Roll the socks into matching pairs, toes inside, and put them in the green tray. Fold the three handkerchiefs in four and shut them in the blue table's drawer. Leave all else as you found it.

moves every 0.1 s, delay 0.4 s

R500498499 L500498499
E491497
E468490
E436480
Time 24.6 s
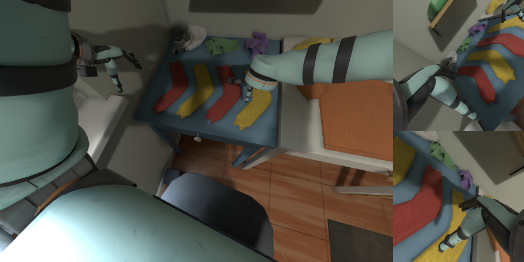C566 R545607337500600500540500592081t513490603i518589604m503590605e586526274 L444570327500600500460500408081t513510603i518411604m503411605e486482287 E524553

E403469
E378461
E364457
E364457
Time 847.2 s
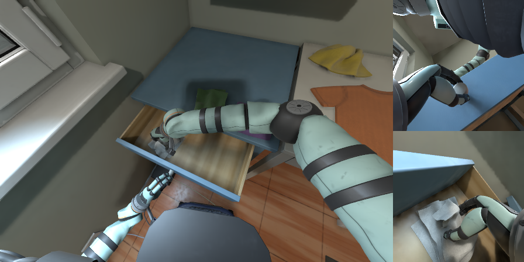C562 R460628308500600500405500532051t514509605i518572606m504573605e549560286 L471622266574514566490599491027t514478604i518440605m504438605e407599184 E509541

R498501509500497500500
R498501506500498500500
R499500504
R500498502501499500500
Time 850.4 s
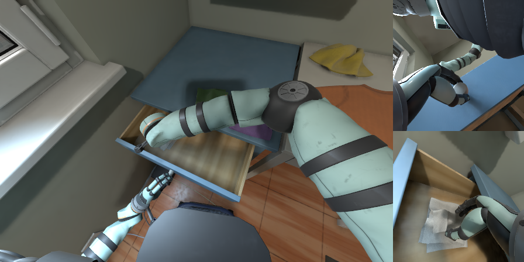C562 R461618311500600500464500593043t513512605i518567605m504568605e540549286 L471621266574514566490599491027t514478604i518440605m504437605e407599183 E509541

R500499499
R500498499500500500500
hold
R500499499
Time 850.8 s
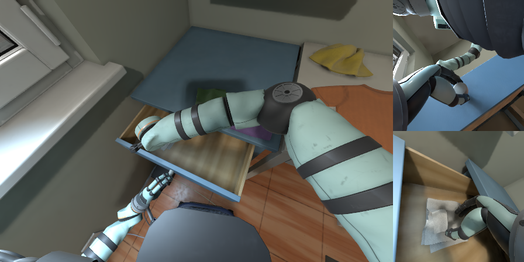C562 R462618310500600500474500597040t513513605i518566605m504566605e538549285 L471621266574514566490599491027t514478604i518440605m504437605e407599183 E509541

R499500500t500498500i500501500m500501500
R495501502500496500500
R491504505500492500500t500497500i500502500m500502500
R487507509499490500500t500497500i500503500m500503500
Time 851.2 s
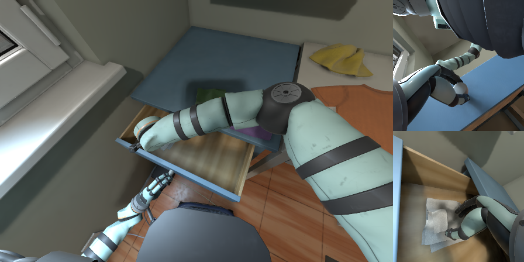C562 R462618310500600500475500597040t513513605i518566605m504566605e538549285 L471621266574514566490599491027t514478604i518440605m504437605e407599183 E509541

R485509510499488500500
R489509507500491500500t500498500i500503500m500503500
R494508504500495500500
R498508501m500501500
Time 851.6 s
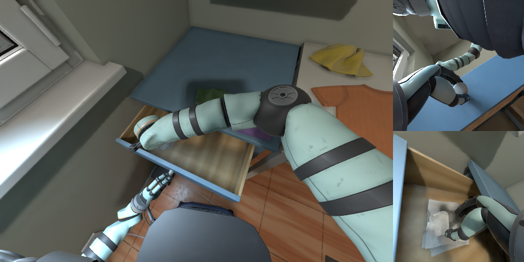C562 R459620312500600499467501595044t513511605i518567605m504567605e536551284 L471621266574514566490599491027t514478604i518440605m504437605e407599184 E509541

R500508499
R500507499
R500506499
R500503499t500499500e501510498
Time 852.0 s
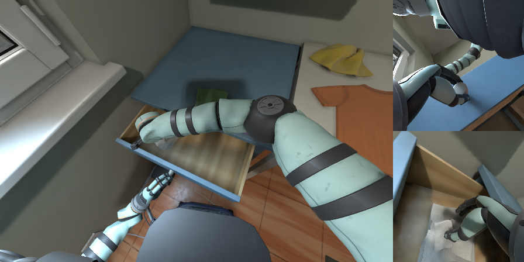C562 R455624315501600498457502590049t513509605i518570605m504570605e534555283 L471621266574514566490599491027t514478604i518440605m504437605e407599183 E509541

R500502499t500498500i500501500m500501500e503511498
R501502499e502507498
R501502498t500497500i500503500m500503500
Rt500497499m500503500
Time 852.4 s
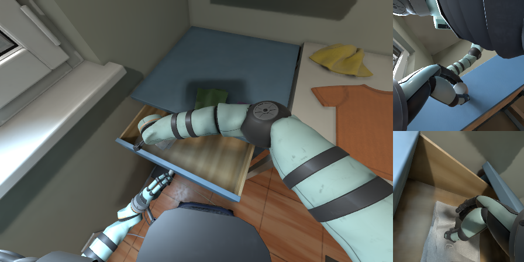C562 R455627315501600498457502590049t513509605i518570605m504570605e534558282 L471621266574514566490599491027t514478604i518440605m504437605e407599184 E509541

R501502497t500496499i500505500m500505500
R501502497500500500500t501495499i500505500m500506500
R501502497i500505500
R502502497t501494500i500507499m500507500
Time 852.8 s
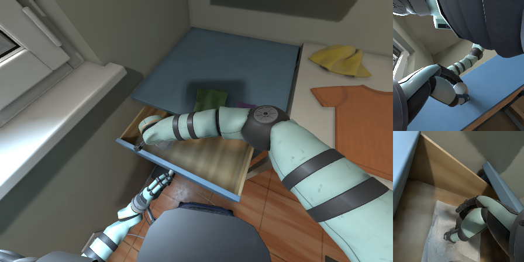C562 R455628316501600499457502590053t512507605i518572605m504572605e534560282 L471622267574514566490599491027t514478604i518440605m504437605e407600184 E509541

R502502497i500506500
R502501497500500500500t500494500i500507499m499507500
R502501497i500505500m499506501
Rt500494500i500506500m499507501
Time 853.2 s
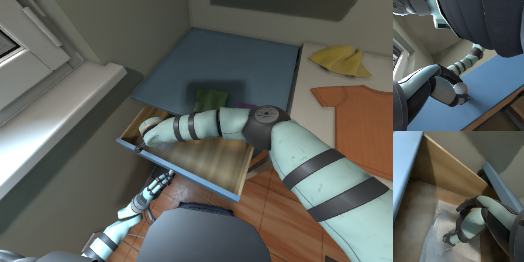C562 R455628315500600499457501590061t513503604i518575605m504576605e535560283 L471622267574514566490599491027t514478604i518440605m504437605e407599184 E509541

R501501498t500495500i500504500m500506501
R501501497t500494499i500504499m500507500
R502501497t500494499i500504499m500507500
R502501497m500507500
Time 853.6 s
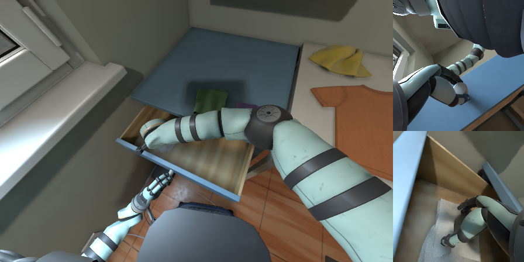C562 R456628314500600500457500590073t513497604i518583605m503582605e536560283 L471622267574514566490599491027t514478604i518440605m504437605e407599184 E509541

R501501497500500500500t500496498i500501500m500506500
R501501497i500498501m500505500
Rt500498498i500499500m500505499
R501501498m500503500
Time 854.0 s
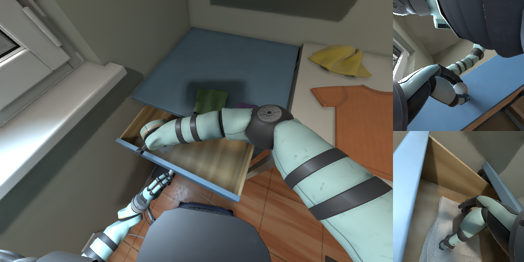C562 R456628313500600500457500590081t513490603i518589604m503588605e537560283 L471622267574514566490599491027t514478604i518440605m504437605e407599184 E509541

R501501497t500501501m501501500
hold
Rt500502502i501503499m501499501
R501500499t500502501m500498501
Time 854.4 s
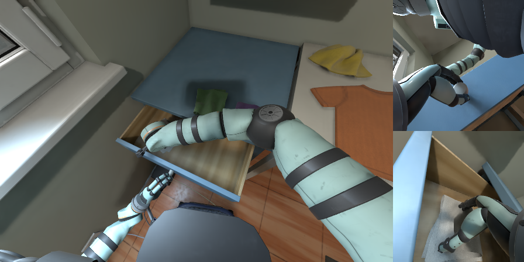C562 R456628312500600501457499590081t513488602i517588605m503593605e537560283 L471622266574514566490599491027t514478604i518440605m504437605e407599184 E509541

Rm500497501
Ri500503499m500496501
Ri500501500m500495501
Rt499502501m500494501
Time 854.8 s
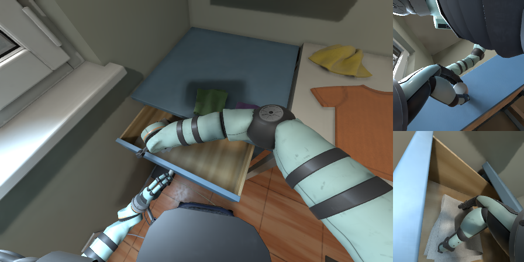C562 R457628311499600501457499590081t513488603i518587605m503594605e538560283 L471622266574514566490599491027t514478604i518440605m504437605e407599184 E509541

Rm500494501
Rm500494501
Rm500494501
Rm500494501
Rm500494501
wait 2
R500495499m500495501
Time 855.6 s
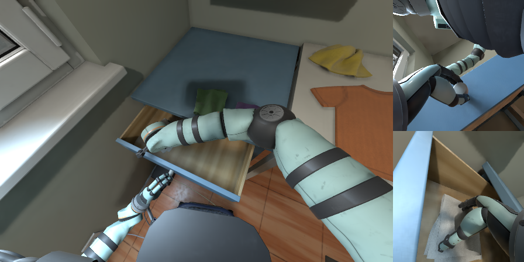C562 R457628311500600501457499590081t513490603i518589604m503590605e538560283 L471622266574514566490599491027t514478604i518440605m504437605e407599184 E509541

R500489499
R501482499m500499500
R501476499i500499500m500502500
R503473498499497500500t500499500m500503499
R506471497500494500500t500501500i500499500m500501499e512480507
R509469495500491500500
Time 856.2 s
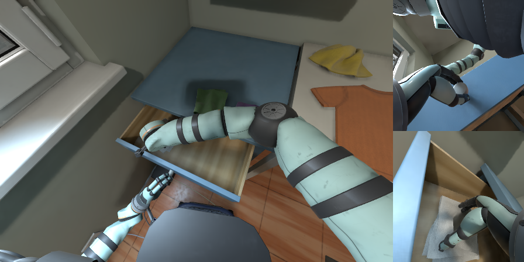C562 R457624311500600500457500590081t512491604i518589604m504585606e539558284 L471622266574514566490599491027t514478604i518440605m504437605e407599184 E509541

R512468494500489499500t500502501i500498501m500498500
R514468494500488499500
R515469494499486500500t500502501i500497501
R516472494499486500500t500503501i500495501m500498500
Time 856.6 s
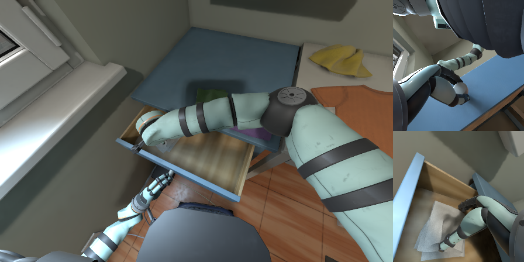C562 R459612310499600500449499586081t512491603i518588604m504587605e544549287 L471622266574514566490599491027t514478604i518440605m504437605e407599184 E509541

R518475496500486500500t500501500i500498500
R522477502499485500500t500503501i500498500m500498500 Li499515496m499507498
R526478507499485500500t500508502i500496501m500496501
R530480512500484500500t500501500i500501500m500499501
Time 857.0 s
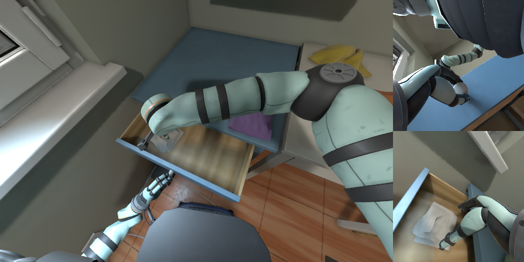C562 R466599308500600500433499574079t512493604i518584606m504586605e555542289 L471622266574514566490599491027t514478604i518440605m504437605e407599184 E509541

R532482517500484499500i500501499
R532486518499485499500t500499500i500499500m500499500
R530491518499486500500t500498499i500500499m500500499
R528496518500488500500t500501500i500499500
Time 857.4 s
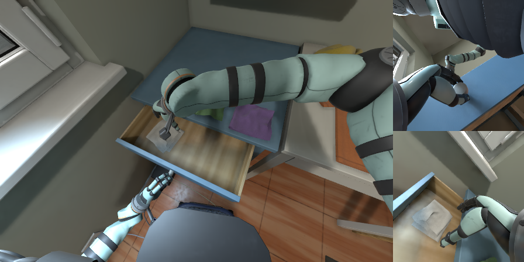C562 R475591310499600500420499560072t512498606i518581606m504583605e565538289 L471622266574514566490599491027t514478604i518440605m503437605e407599184 E509541

R527500518500490500500t500507501i500495501m500498500
R527504519500491500500t500499500i499500500m500499500
R527506519500491499500t500503500i500497500m500497500
R526506519500491499500t500497499i500503499m500501500
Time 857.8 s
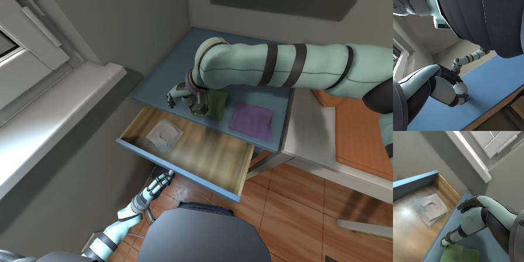C562 R490586319500600500408500538073t513497605i518581605m504582605e581539286 L471622266574514566490599491027t514478604i518440605m503437605e407599184 E509541

R524507519500492500500t501500500i501500500m500499500
R521507517500493500500t500498499i500502500m500501500
R518506514500494499500i500501500
R513504510501496499500
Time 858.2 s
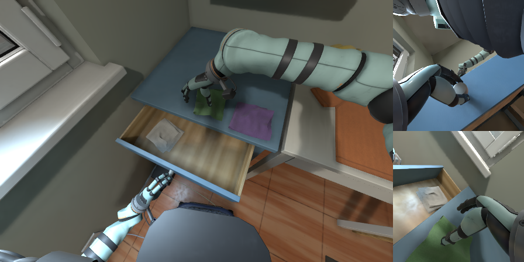C562 R502588327500600500403500525068t513500605i518579606m504581605e586544284 L471622266574514566490599491027t514478604i518440605m503437605e407599184 E509541

R508502506
hold
R500499500500500500500
hold
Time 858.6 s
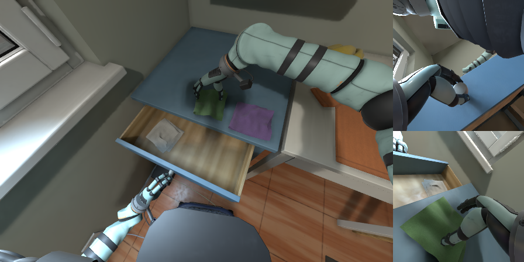C562 R511592334500600500401500516071t513498605i518581606m504581605e587548283 L471622266574514566490599491027t514478604i518440605m503437605e407599184 E509541

hold
hold
hold
hold
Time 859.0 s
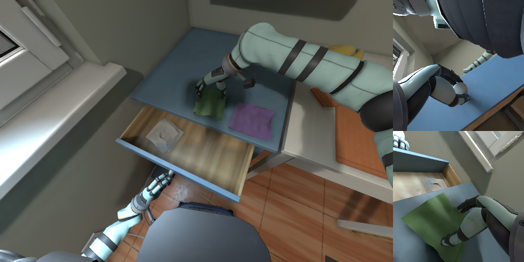C562 R512592335500600500401500516071t513498605i518581605m504581605e587549283 L471622266574514566490599491027t513478604i518440605m503437605e407599184 E509541

R499498500
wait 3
R500502499
R500506499
R499510499
R499512499500500501500
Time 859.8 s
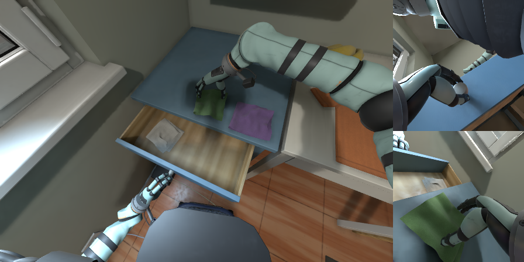C562 R511592335500600500401500516071t513498605i518581605m504581605e587549283 L471622266574514566490599491027t513478604i518440605m503437605e407599184 E509541

R500511499 Lt497480493m501507499
R500508499501499501500t500499500
R499504499501498501500
R498501499500496500500t500498500i500502500m500501500
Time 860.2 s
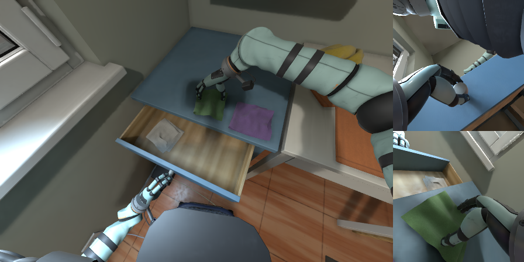C562 R511596335499600500401499516071t513498605i518581605m504581605e587552283 L471622266574514566490599491027t513478604i518440605m503437605e407599184 E509541

R498501499500492500500
R497501499500489500500t500499500i500502500m500502500
R497501499500487500500t499499500
R496501499500486501500m500502500
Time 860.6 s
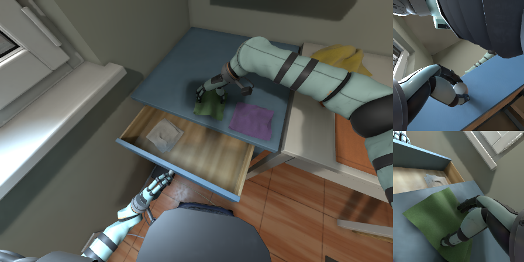C562 R511599335498600500401498514072t513496604i518581605m504581605e586554283 L471622266574514566490599491027t513478604i518440605m503437605e407599184 E509541

R496500499500487501500t498501500
R496500498500489500500
R496501498500489500500t497504501
R496500498500489500500
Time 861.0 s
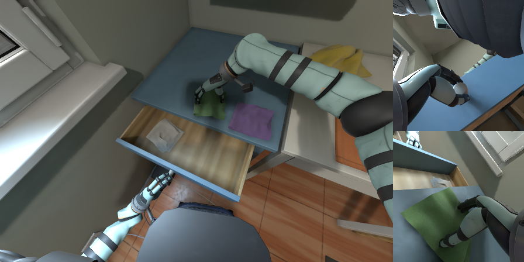C562 R510599335499600500400499499077t514494604i518584605m503583605e583555284 L471622266574514566490599491027t513478604i518440605m503437605e407599184 E509541

R496500497500489500500t498505501
R496500497500489500500
R496500497500489501500t499505501
R497501496500489501500t499505501
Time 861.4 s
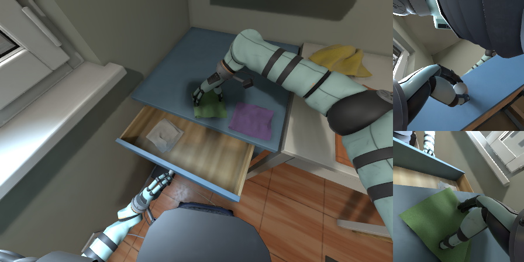C562 R509599335498600500402498479079t513492604i518584605m503584605e576555286 L471622266574514566490599491027t513478604i518440605m503437605e407599184 E509541

R497501495500489500500
R497501496500490500500
R497501496499490500500t499506501
R497500496499489500500t500506501
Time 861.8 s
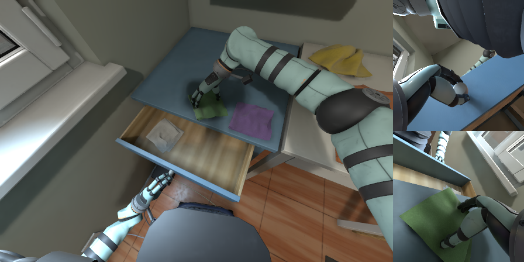C562 R507599334498600499407498464078t512494604i518584605m503584605e571555287 L471622266574514566490599491027t513478604i518440605m503437605e407599184 E509541

R497501495500489501500
R497501495500489501500t500505501
R497501495500489500500
R498501495499489500500
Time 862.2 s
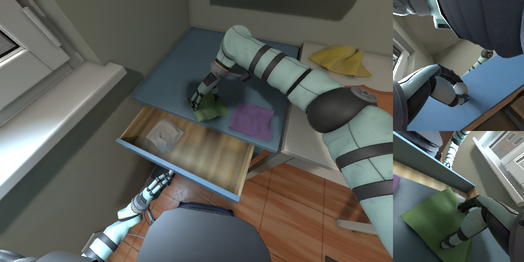C562 R506599332499600499413499450077t512494604i518584605m503584605e566554288 L471622266574514566490599491027t513478604i518440605m503437605e407599184 E509541

R498501494499489500500e485505500
R498501494500489500500t500505501m500499500e486507499
R499501494500489500500e487504499
R499501494499489500500
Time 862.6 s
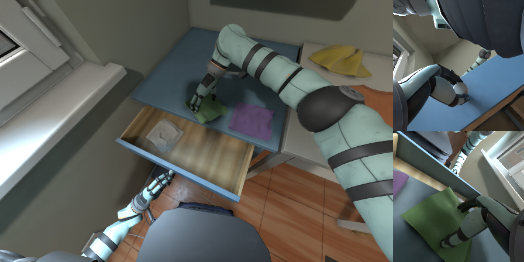C562 R505599331499600499421499438077t512495604i518584605m503584605e562554288 L471622266574514566490599491027t513478604i518440605m503437605e407599184 E509541

R498501493499489501500
R499501492499488501500
R499501492499487500500t500505501m500501500
R498501492499487500500
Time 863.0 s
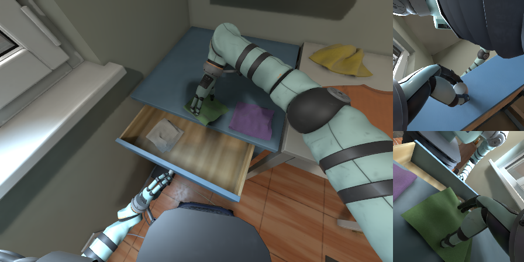C562 R505599329499600499434499425076t512495604i518584605m503583605e556555288 L471621266574514566490599491027t513478604i518440605m503437605e407599184 E509541

R498501491499490500500
R498501491499494500500t500505501
R496501490499497500500
R495501489
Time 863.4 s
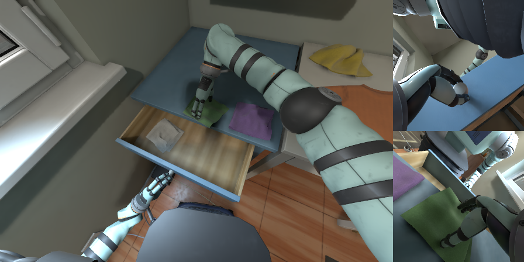C562 R505599326499600499449499414076t513495604i518584605m503583605e552554288 L471621266574514566490599491027t513478604i518440605m503437605e407599184 E509541

R496501490
R497501492t501505501
R498501495
hold
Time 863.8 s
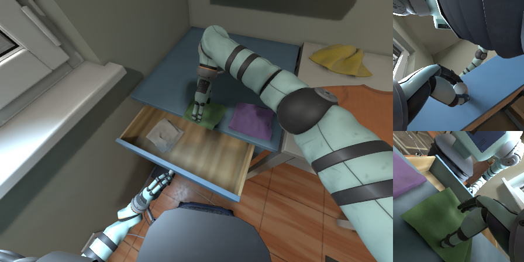C562 R503599323500600499456499410076t512495604i518584605m503584605e554555287 L471621266574514566490599491027t513478604i518440605m503437605e407599184 E509541

hold
hold
R498496494500500500500t501504501m500499500
R496491489t501503501
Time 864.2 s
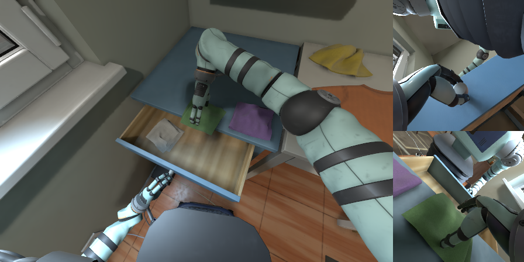C562 R502599320500600499456499410077t512495604i518584605m503584605e555556287 L471621266574514566490599491027t513478604i518440605m503437605e407599184 E509541

R494489487501500500500t500501500i500499500
R494491486503500499500t500498499
R494496485506500497500
R494500485508500496500t500499500m500499500
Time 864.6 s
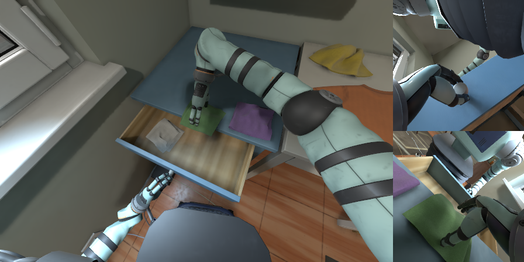C562 R501597318500600499456499410073t513498605i518584605m503583605e557556287 L471621266574514566490599490027t513478604i519440605m503437605e407599183 E509541

R495503486510500495500
R495504487512500494500
R496504489513500494500
R497505491513500493500
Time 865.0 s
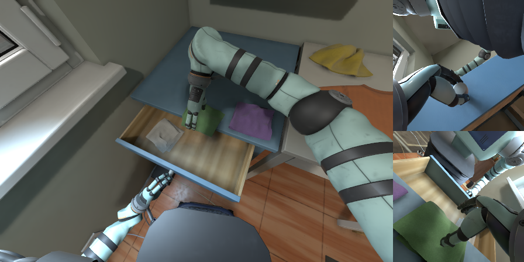C562 R499595312504600509456509411074t513496604i518583605m503583605e561557287 L471621266574514566490599491027t513478604i518440605m503437605e407599183 E509541

R498505494513500493500
R499505497512500494500t500499500m500501500
R499506498512500495500
R499506498512499494500t500498500i500501500
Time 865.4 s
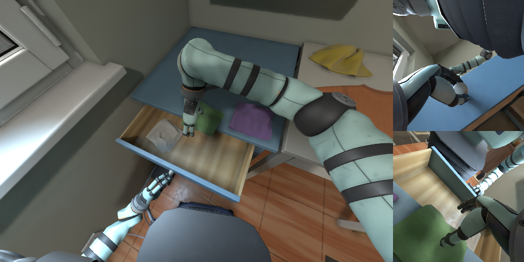C562 R497598308514595528458531415074t513497605i518583605m503582605e562557287 L471621266574514566490599491027t513478604i518440605m503437605e407599184 E509541

R500507498512500494500m500501500 Lt498480493m500507497
R500506498512500494500i500501500m500501500
R499505498511500495500
R499504499511500495500t500501500i500499500m500499500
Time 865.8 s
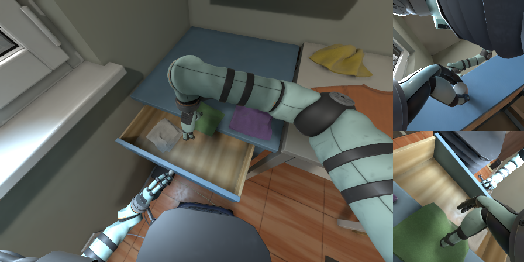C562 R497601308522586545462550422075t513495605i518583605m503583605e562557287 L471621266574514566490599491027t513478604i518440605m503437605e407599184 E509541

R501503502510500495500t500503501i500497501m500498501
R503502506510500495500t500501500i500498500m500497500
R505501509509500496500i499500500m500499500
R505500510507500497500t500505501i500497500m500498500
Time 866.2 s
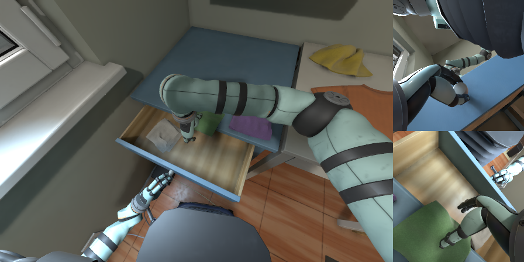C562 R497603309529575560467566433077t513495605i518584605m503584605e560557287 L471621266574514566490599491027t513478604i518440605m503437604e407599184 E509541

R503499506t500500499i500500499m500498500
R501498501501500499500t500505500i500497500m500495500
R500497499t500506499i500497500m500495500
R499497499499500500500t499504499i500495500m500495500
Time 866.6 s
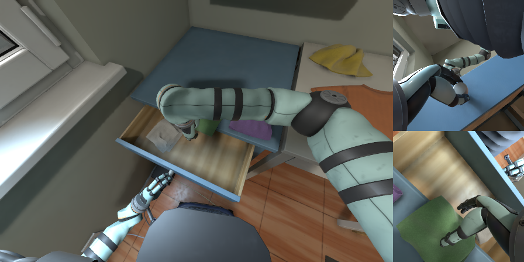C562 R499604312533566568471576441073t513496605i517582606m503581605e560557287 L471621266574514566490599491027t513478604i518440605m503437604e407599184 E509541

R499496498t499504500m500495500
R500495498t500504500i500495500m500495500
R500495499499500501500t500505500i500496500m500495500
R499495498t500506500i500493500m500495500
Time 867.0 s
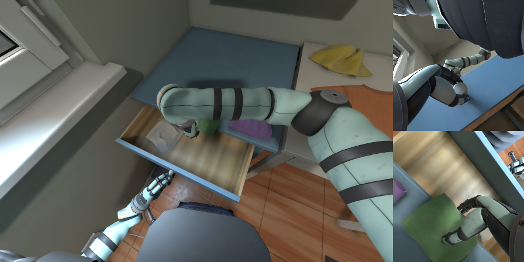C562 R499604313534564569472577443063t513502605i517578606m503577605e560556287 L471621266574514566490599491027t513478604i518440605m503437604e407599184 E509541

R499496498499500500500t500503500i500496500m500495500
R499496498499500500500t500504500i500496500m500495500
R500496498t500504500i500495500m500495500
R500496499m500495500
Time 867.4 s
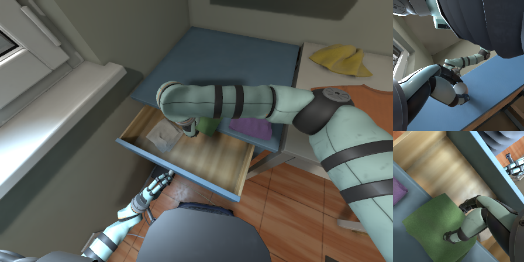C562 R499602313533565568471576441053t513507605i517573605m503571605e560555288 L471621266574514566490599491027t513478604i518440605m503437604e407599184 E509541

R500497499499500500500t500504500i500495500m500496500
Rt500504500i500496500
R500498499t500504500
Rt500507499i500495499m500496499
